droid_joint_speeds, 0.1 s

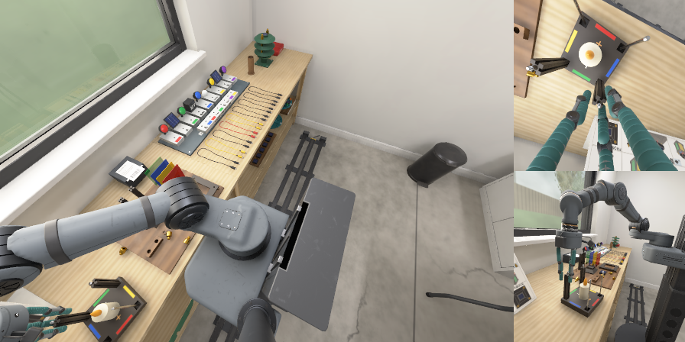R joints -9 -50 59 61 -20 71 -26, 463 438 134, 0 -1 -100, -91 41 0, 34. Torso joints 821. Base. Camera -30 107 840, 23 -48 -85, -90 -43 0

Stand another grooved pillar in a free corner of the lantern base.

[-0.12, 0.15, -0.28, -0.03, -0.13, 0.39, -0.07, 0.74, 0.000, 0.000, 0.000, 0.00]
